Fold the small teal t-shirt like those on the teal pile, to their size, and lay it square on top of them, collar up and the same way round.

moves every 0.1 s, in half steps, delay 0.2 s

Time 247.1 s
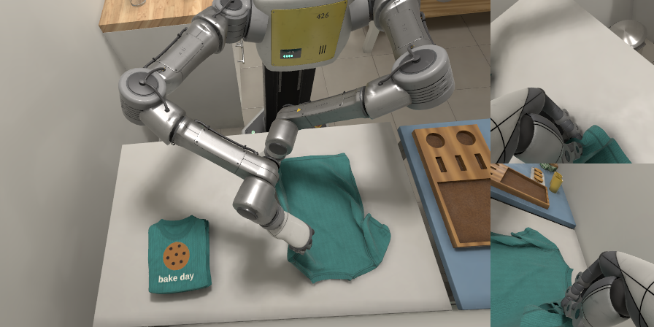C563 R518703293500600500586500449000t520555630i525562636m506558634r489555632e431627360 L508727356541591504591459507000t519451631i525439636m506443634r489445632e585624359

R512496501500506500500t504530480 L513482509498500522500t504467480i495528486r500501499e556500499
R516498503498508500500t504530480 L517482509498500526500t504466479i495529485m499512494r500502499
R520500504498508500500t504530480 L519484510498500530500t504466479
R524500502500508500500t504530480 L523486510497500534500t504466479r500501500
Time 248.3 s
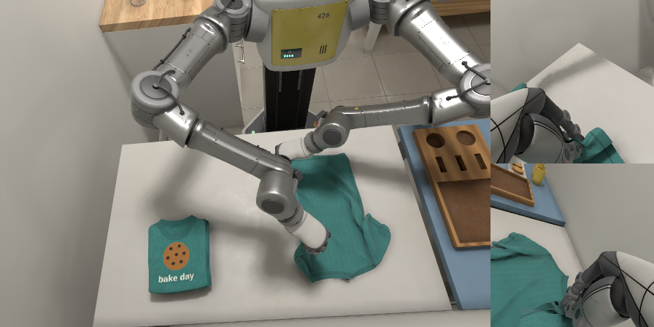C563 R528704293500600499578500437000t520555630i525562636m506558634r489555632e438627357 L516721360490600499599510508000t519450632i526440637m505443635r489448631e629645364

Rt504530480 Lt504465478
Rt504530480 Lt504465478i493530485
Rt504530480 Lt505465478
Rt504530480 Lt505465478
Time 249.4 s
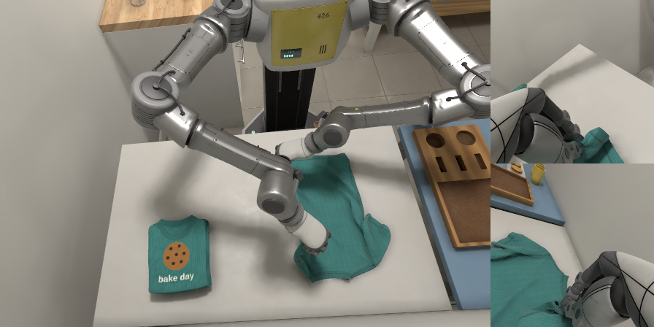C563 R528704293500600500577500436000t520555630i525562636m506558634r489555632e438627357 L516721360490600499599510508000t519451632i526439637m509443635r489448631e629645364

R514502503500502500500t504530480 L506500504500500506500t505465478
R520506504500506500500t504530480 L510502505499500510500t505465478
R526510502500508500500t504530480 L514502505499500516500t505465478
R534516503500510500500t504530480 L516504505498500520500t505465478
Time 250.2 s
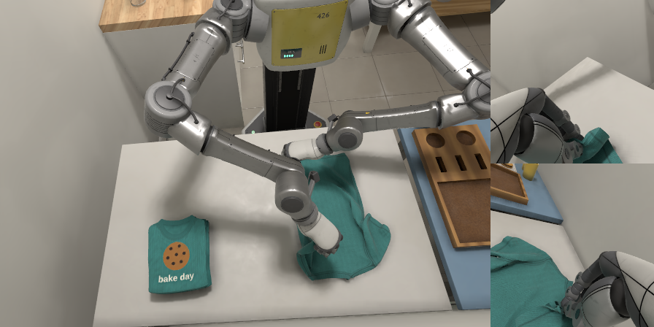C563 R538710293500600501570500429000t520555630i525562636m506558634r489555632e446634353 L520722360470595497595530507000t519451632i526439637m509443635r489448631e643660372

R528532502498512500500t503530480 L512512505499500518500t505464478
R524536502500512500500t503530480 L512512503499500514500t505464478
R522536502500512500500t503530480e527532490 L510514505499500512500t505464478
R516532503498510500500t503530480e525528494 L508512505499500510500t505464478
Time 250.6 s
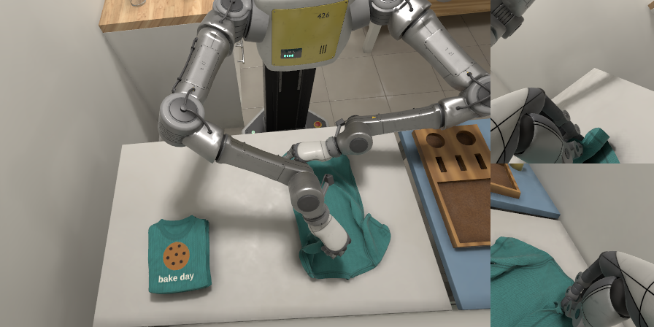C563 R544718293500600501563501422000t520555630i525562636m506558634r489555632e452641351 L522725361458591497590542507000t519451632i526439637m509443635r489448631e650670379

R510524501498508500500t503530480 L506510504499500508500t505464478
R506518502500506500500t503530480 L504506502t505464478
R502510502t503530480 L502504502500500502500t505464478
R500504502t503530480 L500502502500500502500t505464478
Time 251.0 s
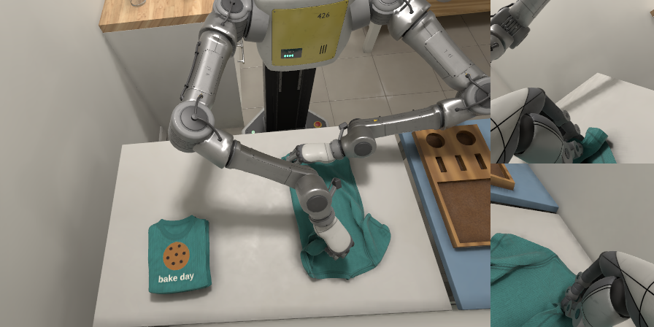C563 R547724293499600500558501418000t520555630i525562636m506558634r489555632e455646350 L524727361453588497588547507000t519451632i526439637m509443635r489448631e652675382

Rt503530480 Lt505464478
Rt503530480 Lt505464478
Rt503530480 Lt505464478
Rt503530480 Lt505464478
Rt503530480 Lt505464478
R498498502t503530480 Lt505464478
R496498502t503530480 Lt505464478
Rt503530480 Lt505464478
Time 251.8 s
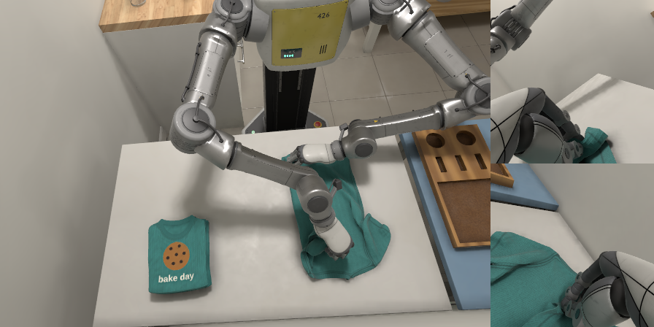C563 R547725293500600500557501418000t520555630i525562636m506558634r489555632e455647350 L524727361452588497587548507000t519451632i526439637m509443635r489448631e652675383

Rt503530480 Lt505464478
Rt503530480 Lt505464478
Rt503530480 Lt505464478
Rt503530480 Lt505464478
Rt503530480 Lt505464478
R498496502t503530480 Lt505464478
R492494501500496500500t503530480 Lt505464478
R486490503500492500500t503530480 Lt505464478
R478486502498488498500t503530480 L500500502t505464478
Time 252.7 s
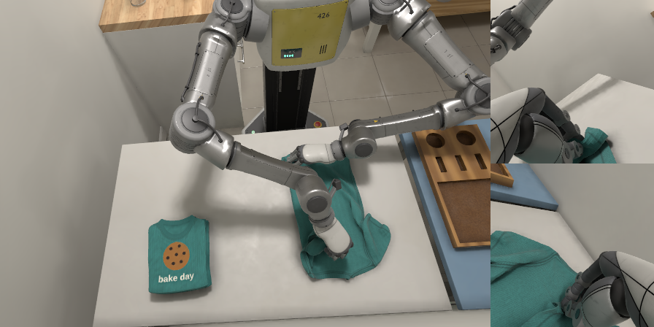C563 R547725293500600500558501418000t520555630i525562636m506558634r489555632e455647350 L524727361452588497587548507000t519451632i526439637m509443635r489448631e652675383

R476488504498484498500t503530480 L502500502t505464478
R473492506500482500500t503530480 Lt505464478
R477498506500482500500t503530480 L502500504498498500500t505464478
R485508509500484500500t503530480 L502502504t505464478i493531485
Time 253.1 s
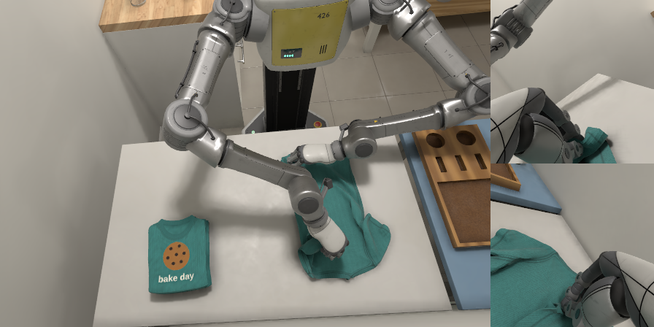C563 R542722293500600499566499425000t520555630i525562636m506558634r489555632e449643351 L524728361452588497587548507000t519451632i526439637m509443635r489448631e652675383

R491518509500486500500t503530480 L502500502500500500500t505464478
R495526510502490500500t503530480 L500500500t505464478
R495524508502494500500t503530480 Lt505464478m497514493
R497518508t503530480 Lt505463478
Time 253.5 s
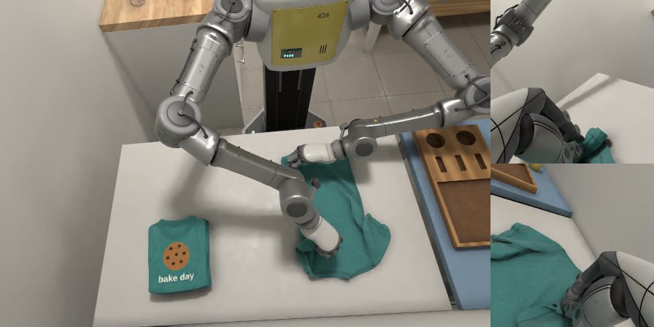C563 R539725294500600500574500433000t520556630i525562636m506558634r489555632e447644352 L524728361452588496587548507000t518451632i526440637m509443635r489448631e653676384

R500510506500498500500t503530480 Lt505463478
Rt503530480 Lt505463477
Rt503530480 Lt505463477i492531484
Rt503530480 Lt505463477
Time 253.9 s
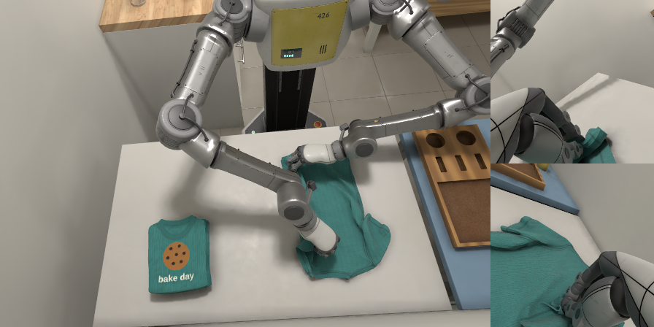C563 R539729295500600500576500435000t520556630i525562636m506558634r489555632e447645352 L524728361452588496587548507000t518451632i526440637m510443635r489448631e653676384

Rt503530480 Lt505463477m496514492
Rt503529481 Lt505462477i492530485
Rt502524485i496477489m500491495r500501500 Lt504468481i493526487m497512493r500498500
Rt499506496i498488495m500499498r500506500 Lt501486493i496512494m498503497r500492501
Rt497485503i499501499m500507500r500509499 Lt498508501i498498498m499493499r500488501
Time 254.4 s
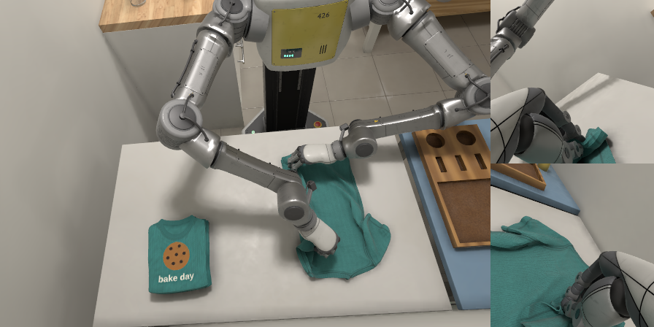C563 R539729295500600500576500435000t520555630i525562636m506558634r489555632e447645352 L524728361452588496587548507000t518451632i527441637m508443636r489448631e653676384

Rt496479504i498505500m500509501r500509500 Lt497515502i499493499m500491500r500491499
Rt496478505m501510502r500507500 Lt497517503i499494499m500491500r500492499
Rt498489502m500504501 Lt498510502m500495501
Rt499497500 Lt500502500m500499500
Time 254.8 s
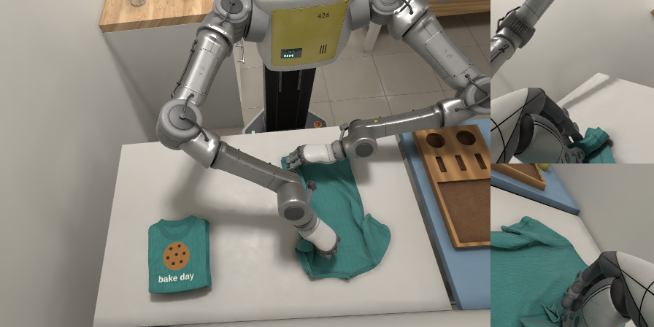C563 R539729295500600500576500435009t517540633i525564635m506565635r489565631e447645352 L524728361452588496587548507009t517461633i525436635m507435635r489437631e653676384

Rt500501500i500501500m500499500
R500496502t500497500i500504500m500503500r500504500 Lt500502500i500497500m500497500r500496500
R500492502t499494500i500508500m500506500r500507500 Lt499506500i500494500m500494500r500493500
R498490502t499493500m500507500r500507500 Lt499506500
Ri500505500 Lm500497500
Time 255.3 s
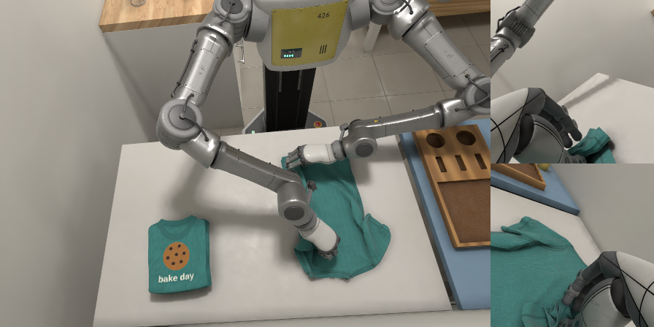C563 R539728295500600500576500435023t515531634i525570635m506571635r489571631e447645352 L524728361452588496587548507023t515469634i525430635m507429635r489429631e653676384

Ri500502500r500502500
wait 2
R502496504t499496500i500503500m500503500r500503500 L502498502
R502494504 L506498502
R500488502 L512498503
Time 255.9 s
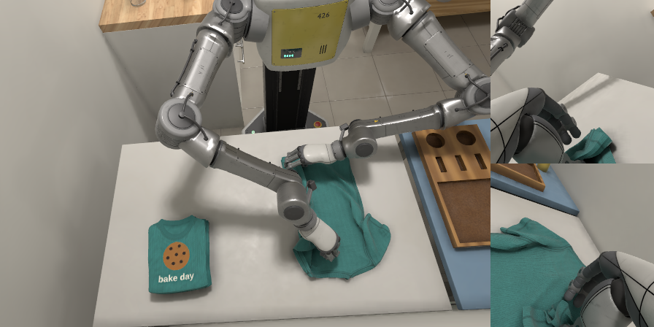C563 R538728295500600500576500435032t515527634i525575635m506575635r489575631e447644352 L524728361452588496587548507030t515472634i525427635m507426635r489426631e653676384

R500482502t500499500r500501500 L518500503
R500474504e502478500 L524500504
R500468504e504470500 L530498504
R496460502498498500500 L534496507500500498500
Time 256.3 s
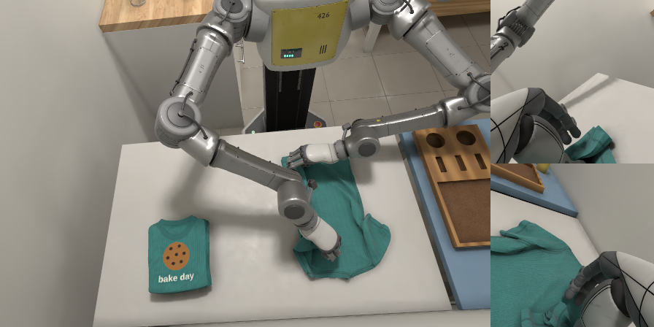C563 R539725295500600500576500435039t514523634i525578635m506578635r489578631e447641352 L528728361452588496587548507030t515472634i525427635m507426635r489426631e656674385

R490456501 L534496505500500496500
R484456501500494500500 L534492505500500494500
R474458500500492500500 L534488505501500492500
R464460499500492500500 L538480505501500490500
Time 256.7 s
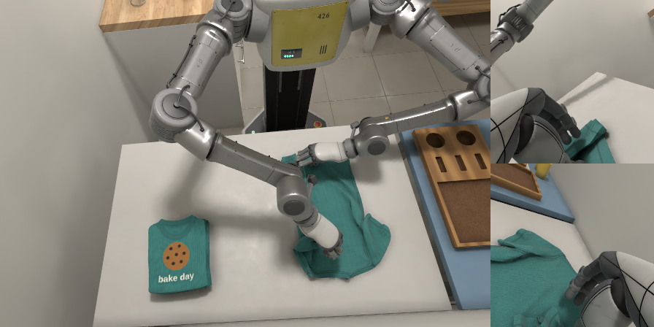C563 R537716295500600499577499436039t514523634i525578635m506578635r489579631e445634353 L535728362453588496588547507030t515472634i525427635m507426635r489426631e661667388

R456466498500490500500 L544472504501498486500
R446472498500490500500 L552462502501496482500
R438474495500490502500 L556452499504494480500
R432476495502490502500e470480518 L560446497504494478500
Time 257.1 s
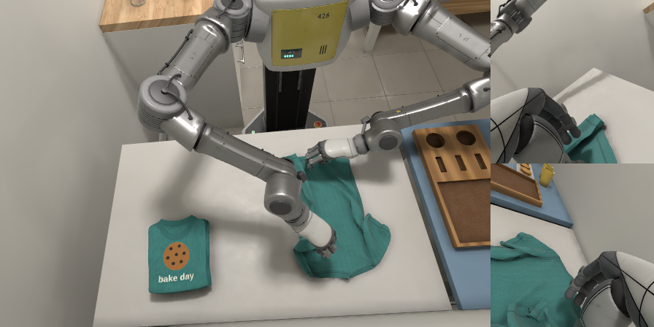C563 R529709294501600499581499442039t514523634i525578635m506578635r489579631e438627357 L545723362461592496592539509030t515472634i525427635m507426635r489426631e665651390

R432480495502490500500e468490518 L565446495504492476500
R436484495500492500500e466502517 L567452493504492478500
R440490495500492500500e471510514 L569458492504494480500
R454494496500494500500 L559468491503494484500
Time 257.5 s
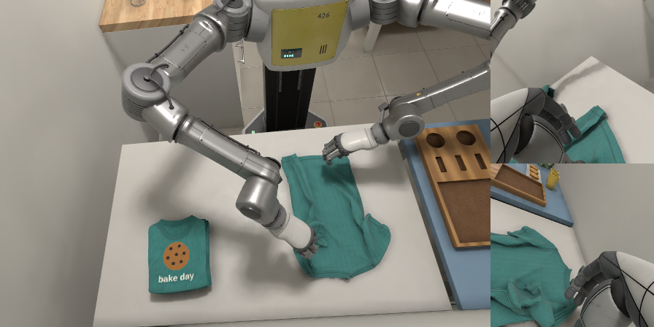C563 R515704293500600500585499448039t514523634i525578635m506578635r489579631e430624362 L560712361476597496596524515030t515472634i525427635m507426635r489426631e666622394

R472494498500496500500 L539480491503496488500
R486498499 L525490492503498492500
R488498499500498502500 L523492494500498494500
R486498499500498502500 L522490496500498494500
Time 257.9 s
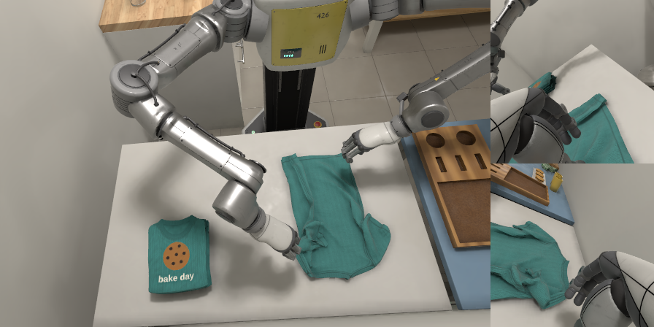C563 R506703292501600500588499452039t514523634i525578635m506578635r489579631e426625364 L571706359485599497597515519030t515472634i525427635m507426635r489426631e660603398

R486496501500498500500 L519486493500498494500e478468498
R486496501500498500500 L517486493500498494500e498494502
R480496498500498500500 L533488491503498492500e515510511
R474496498500496500500 L553488486503498490500e520508520
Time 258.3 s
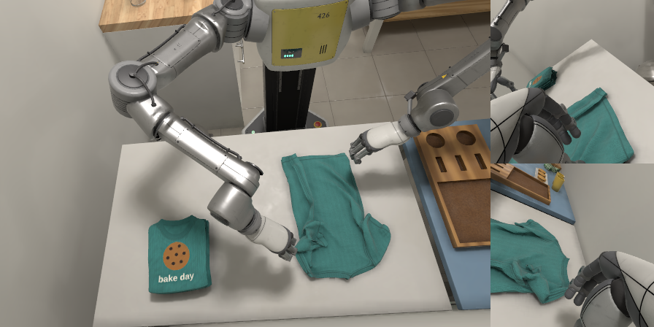C563 R504703291500600500588500453039t514523634i525578635m506578635r489579631e425626365 L575704357489599497597512520030t515472634i525427635m507426635r489426631e658598399

R470496498500494500500 L564486483503496490500e518502524
R470496498 L560484481505494490500e513500519
R474498498500498500500 L550486482505496490500e509500513
R482498499 L535490485502498494500
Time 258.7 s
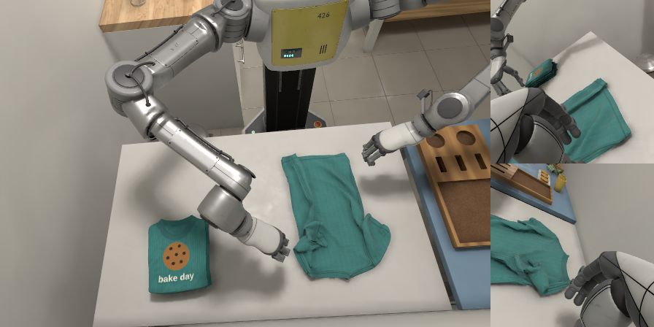C563 R497702290500600500590500456039t514523634i525578635m506578635r489579631e422628366 L587701353496600498597504523030t515472634i525427635m507426635r489426631e663598405

R490498501500498500500 L523494490500498496500
R494498502
R498498502
hold
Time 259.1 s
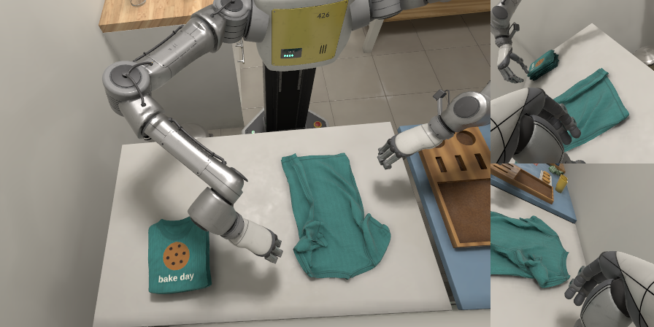C563 R494702290501600500590499457039t514523634i525578635m506578635r489579631e421628367 L594700350500600500597500525030t515472634i525427635m507426635r489426631e664598407

L500498502
R504498502500502500500t500498500i500503500m500503500r500503500
R512498503500504500500t500497500
R522498506500510502500m500503500
